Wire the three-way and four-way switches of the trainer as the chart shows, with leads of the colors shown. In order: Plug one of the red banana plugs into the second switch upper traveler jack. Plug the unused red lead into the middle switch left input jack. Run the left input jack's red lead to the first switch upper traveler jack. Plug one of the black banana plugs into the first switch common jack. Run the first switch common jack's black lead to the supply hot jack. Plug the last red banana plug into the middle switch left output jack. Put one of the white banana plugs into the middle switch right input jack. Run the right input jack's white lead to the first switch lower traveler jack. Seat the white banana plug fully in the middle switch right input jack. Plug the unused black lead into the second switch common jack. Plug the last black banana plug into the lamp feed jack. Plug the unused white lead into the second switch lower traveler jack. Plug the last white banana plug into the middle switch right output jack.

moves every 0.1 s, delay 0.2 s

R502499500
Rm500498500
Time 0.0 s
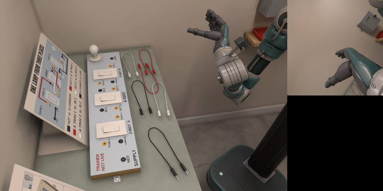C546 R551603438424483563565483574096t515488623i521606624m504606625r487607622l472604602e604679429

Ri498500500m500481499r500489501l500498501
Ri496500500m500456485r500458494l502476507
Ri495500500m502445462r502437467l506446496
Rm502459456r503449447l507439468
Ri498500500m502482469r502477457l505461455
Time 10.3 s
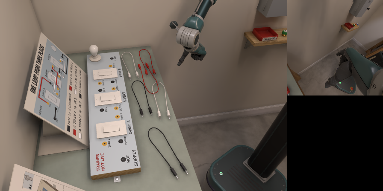C546 R556669473486597519581500558072t515488623i515606624m506543574r490540566l479539560e584583503

hold
R501500499
hold
B504499498
B512495494
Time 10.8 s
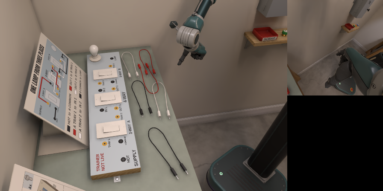C546 R556669474486597519581500558072t515488623i515606624m506543574r490540566l479539560e584583503

B522491489
B532487485
B541484481
B548481477
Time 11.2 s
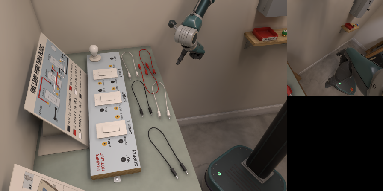C546 R552669475486597520583501556072t515488623i515606624m506543574r490540566l479539560e579583503

B552479474
B554478473
B555478473
B554478474
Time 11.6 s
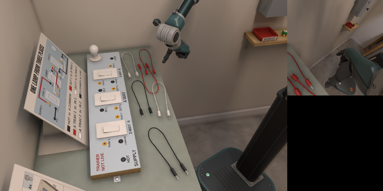C546 R535669477487597521586500551072t515488623i515606624m506543574r490540566l479539560e563583504

B550479475
B545482478
B538485481
B530488485
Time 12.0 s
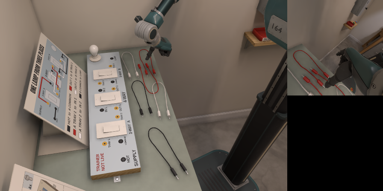C546 R516670482489597522590500544072t515488623i515606624m506543574r490540566l479539560e547583506

B521492489
B511496495
hold
hold
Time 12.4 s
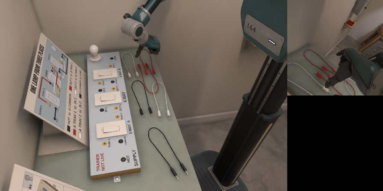C546 R507670485490597522592500540072t515488623i515606624m506543574r490540566l479539560e541582508

hold
hold
hold
hold
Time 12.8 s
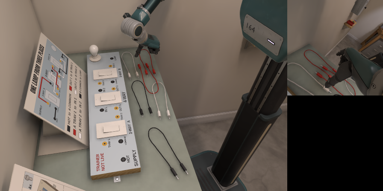C546 R508669485490597522591501540072t515488623i515606624m506543574r490540566l479539560e541583508

hold
hold
R501500499
R501504499500498500500t500506501i500495501
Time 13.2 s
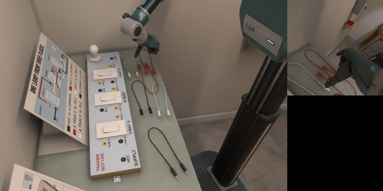C546 R507669485490597522592500540072t515488623i515606624m506543574r490540566l479539560e541583508

R501512499500496500500t500511501i500489501
R501527500500494500500t500512501i500488501
R501539500500493500500t500511499i500487495
R502536499501495500500t500511494i500486487
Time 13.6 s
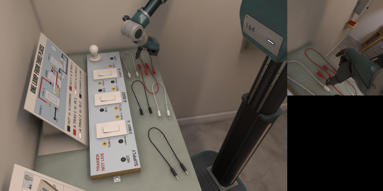C546 R507675485489597521589500545056t515498624i516595625m506543574r490540566l479539560e541588506

R501524499501497501500t500512485i500487483
R501511499t501511484i501490488
Rt501509488i501490495
Rt501511495i501490499
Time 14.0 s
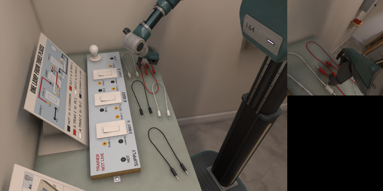C546 R507687485488597521587500549032t516513612i516577609m506543574r490540566l479539560e543597503

Rt501510498i501495499
R501500499t500504500i500496500
Ri500498500
Rt500499500
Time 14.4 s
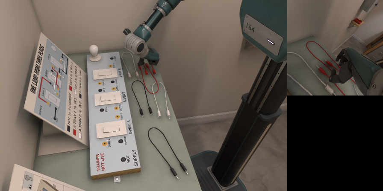C546 R507687485488597521587500549017t517524607i517569607m506543574r490540566l479539560e543597503

Rt500503500
Rt500501499i500498499
Rt500505498i501494498m500500499r500500498l500500498
Rt500502500i500499500m500500501r500500499l501500500
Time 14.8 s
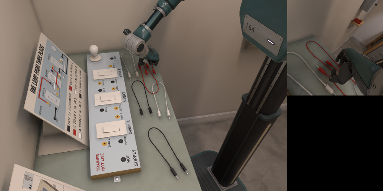C546 R507687485488597521587500549015t517525607i517567608m506543574r490540566l479539560e543597503

Rt501504499i501496499m500500499r500500499l500500499
Rt500500501i499503501m500500501r500500501l500500501
hold
Ri499503501
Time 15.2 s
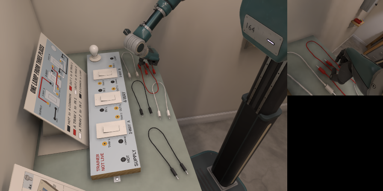C546 R507687485488597521587500549010t517529606i518564607m506543573r490540565l478539559e543597503

Rt500499500
hold
R502499499
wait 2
R503507504500499500500t500501500i500498500
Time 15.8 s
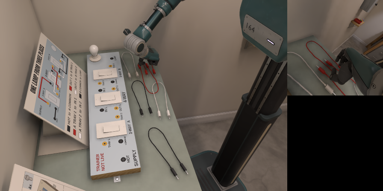C546 R508687485488597521587500549013t517527606i517567608m506543574r490540566l478539560e543597503

R504514509t500502499i500498499
R504519510499498499500t501507498i501493497m500500498r500500498l501500498
R504520509499498500500t500501500i500498500m500501500r500500499l501500500
R503517505t501505499i501495499m500501498r500500498l500500499
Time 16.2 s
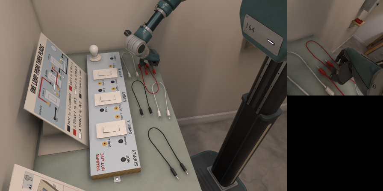C546 R508691487488597521587500550011t517529606i518565607m506543574r490540566l478539560e544598502

R502512503500499500500t500498501i500502501m500500501r500500501l500500501
R501506500t500498501
Ri499503501m500500502
Ri499503501
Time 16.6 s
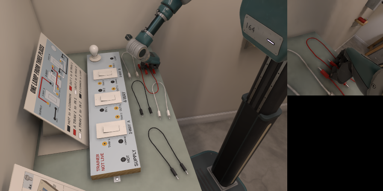C546 R509697490488597520586500552006t518532605i518562607m506543573r490540565l479539559e544601501

Rt499497501
Rt499497502i499502501
Rt499497502
Rt499497502
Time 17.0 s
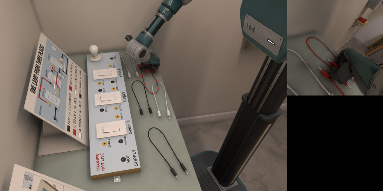C546 R509697490488597520586500552008t518531605i518564607m506544574r490540566l479539560e545601501

Rt500502501i501496501
Rt500503501
Ri501495500
Rt499503500i500494500
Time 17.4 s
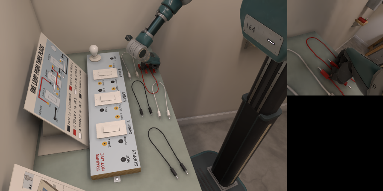C546 R509697490488597520585500552008t518531606i518563608m506544574r490540566l479539560e545601501

Ri500494500
Rt500503500i501494500
Rt500500499i500498498
Rt500505497i501494496m500500498r500500498l500500498
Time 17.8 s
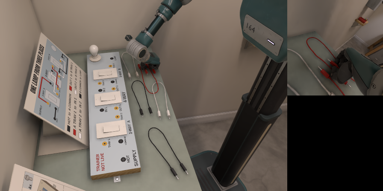C546 R509697490488597520585500552003t517533607i518558609m506544574r490540566l479539560e544601501

Rt500507497i501493496m500500497r500500497
Rm500500497l501500497
R501500499t501505498i501495498m500500497r500500497
R501497499t501504499i501496499m500500497l501500498
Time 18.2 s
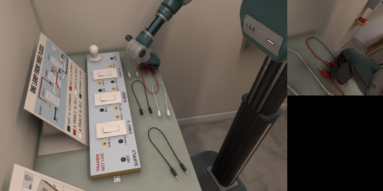C546 R509697490488597520586500552001t517534606i519556607m506544572r490540564l478539558e544601501

R501494499m500500497r500501498l500501498
R501491499
R501488499t500505498i500495498
R501485499t500506497i500494497m500500499r500501499
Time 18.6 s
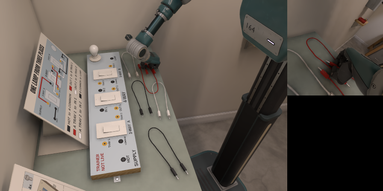C546 R509696490488597520585500552000t518534606i519555608m506544569r490540561l479540555e544599502

R501482500
R501482500t501507497i502493496m500500498r500501498l500500499
R501484500t501508497i502492496l500500498
R501491499t500506497i501494496m500501497r500501498
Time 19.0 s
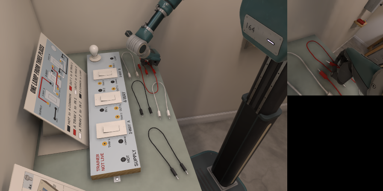C546 R509689490488597520585500552000t518534606i519555608m506544567r490541560l479540555e543593505

Rt500505498i500495497r499501498l500501498
hold
hold
R501493499500501501500r500500499
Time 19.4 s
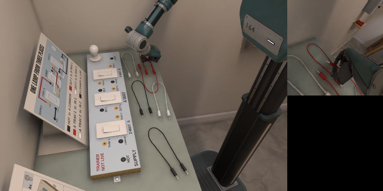C546 R509686490488597520585500552000t517535607i519555608m506545564r490542558l478541552e543592505

R501484498500502503500
R498471496499507509500e498468511
R495463493498513517500
R488465487497519524500m500500499
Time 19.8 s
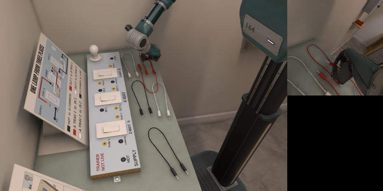C546 R509682489485597520587503550000t517535607i519555608m506545564r490542557l478541552e542585508

R482473481495523528500t501506497i501494497
R477482478492526529500t501507496i501493496r500501499l500500499
R475488478490528528500t501508496i502492495
R473492478488528527500t501509495i502491494
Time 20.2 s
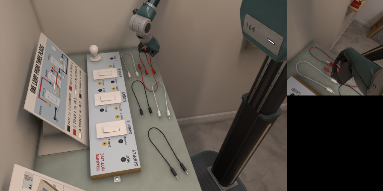C546 R501669484457587524590537524000t517535607i519555609m506545563r490542557l478541552e535562509

R471494478487528526500t501510495i502490494
R471495478485528524500
R470496479483528523500
R470497479481528522500
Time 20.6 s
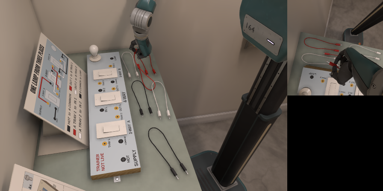C546 R488665475438571533570569481000t517535606i519555608m506545563r490543556l478541551e533557508

R469498478479528521500
R469499477477527520500
R469500477475526519500
R469502478473524518500
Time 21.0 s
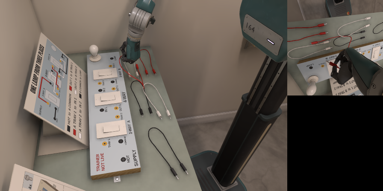C546 R475663466433562542530574439000t517535606i519555608m506545563r490543556l478541551e535564509

R468502477472523517500e522548501
R467504477470522516500
R467506479469520515500
R469510481470517513500
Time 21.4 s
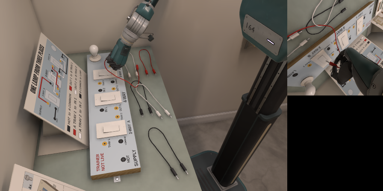C546 R461664457434562542487546412000t517535606i519555608m506545563r490543556l478541551e544583509

R473515485473514511500
R481516490482509507500
R489514495492504504500
R495509498t501508496i502491495m500500499
